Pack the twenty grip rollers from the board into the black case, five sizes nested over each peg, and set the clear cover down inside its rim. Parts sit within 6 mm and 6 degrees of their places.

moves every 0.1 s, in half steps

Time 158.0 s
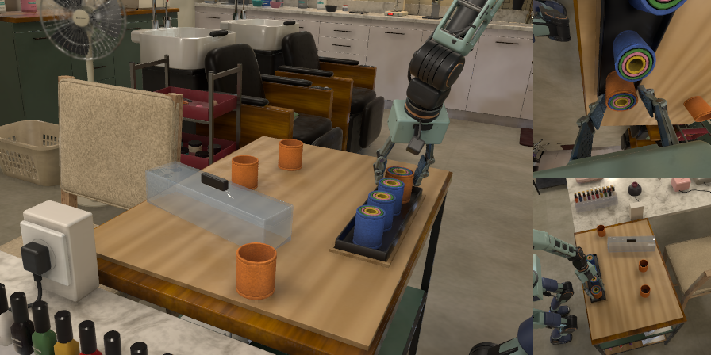C522 R577593495500589545400500499069e623455463

R500452500
R499440503
R494442506
R481460515
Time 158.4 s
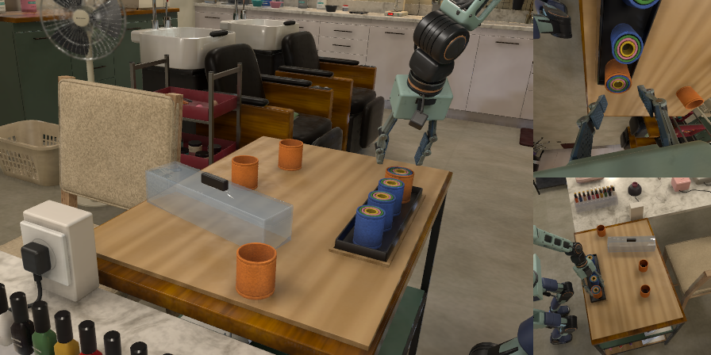C522 R576581496499589545400500498069e631450454

R466480526e497506520
R448496543500498500500e481520548
R436500553500498500503e471528558
R426500560500498500500e466536561
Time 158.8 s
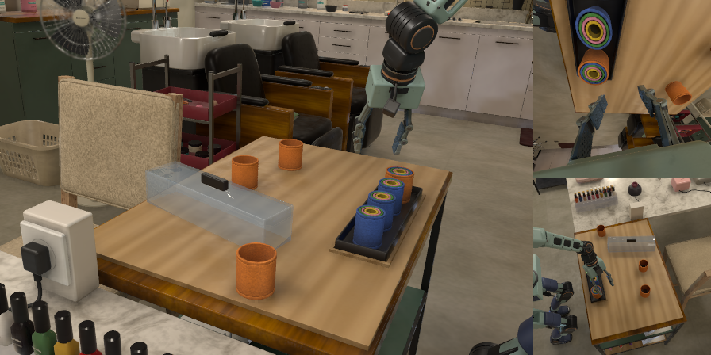C522 R564579506499590545400500498072e627453462

R423500562501498502503e464538557
R419500564503496501500e462542554
R419500564503496501500
R417500565501496502500
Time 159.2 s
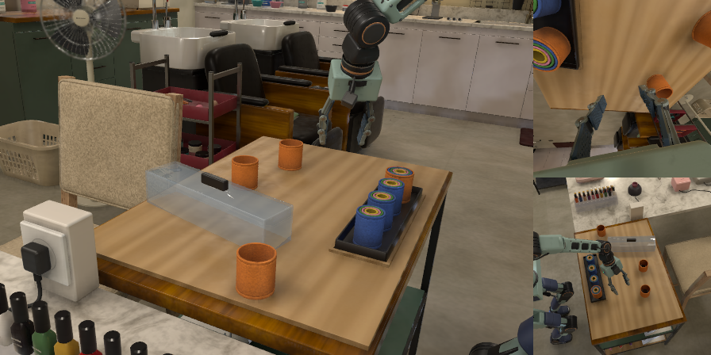C522 R547580519499589545400501496073e619463474

R420498566501496502500
R420500566e456554541
R421502563e457558538
R429504554502496503500e459554530
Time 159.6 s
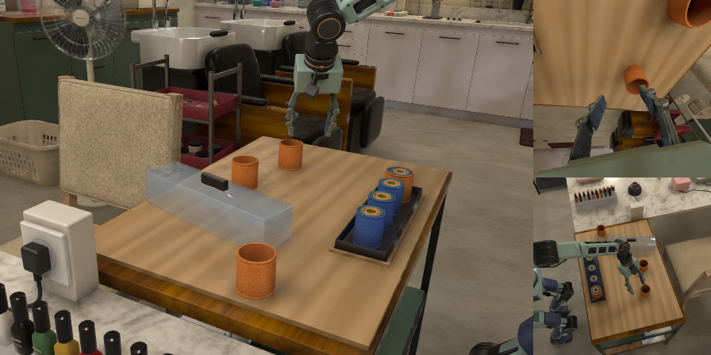C522 R530580533498590544400501495073e609475483

R442506547
R459510533
R474512519503498501500
R488512507
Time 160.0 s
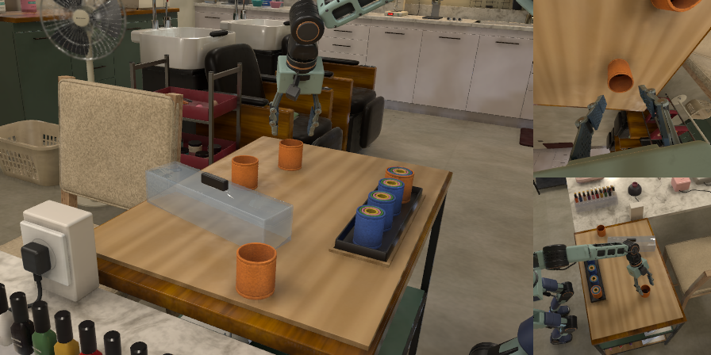C522 R523583539498589545400501493073e603483486

R497510502
hold
hold
hold
hold
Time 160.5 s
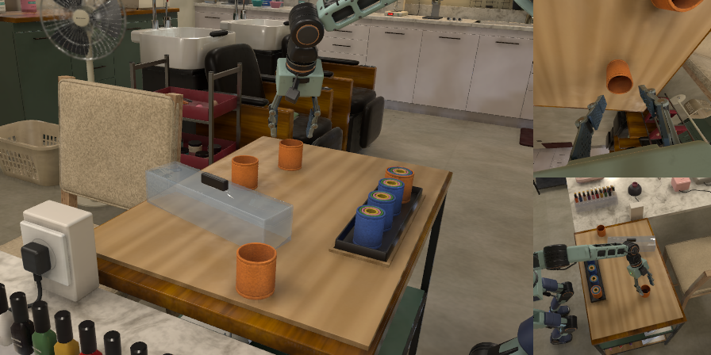C522 R523584539497589545400500493073e602484486

hold
R500516500
R498532501
R498544501
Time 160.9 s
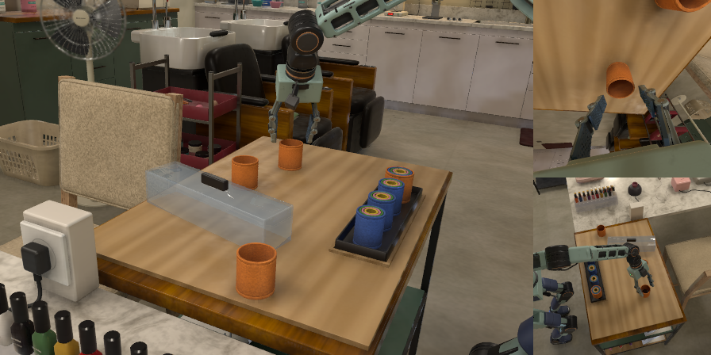C522 R522588539497589545400500493073e601485487

R499544498
R501538497
R500526500500500500460
R500514500500500500460e499510507
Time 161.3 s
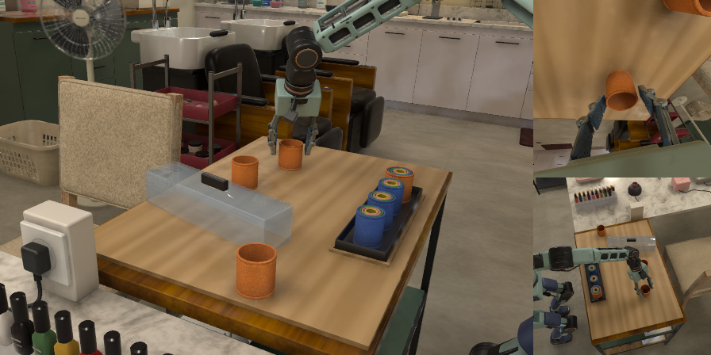C522 R523595539497589545400500493066e599488488

R500506500500500500460
R500502500500500500460
R500500500500500500490
R500500500500500500490
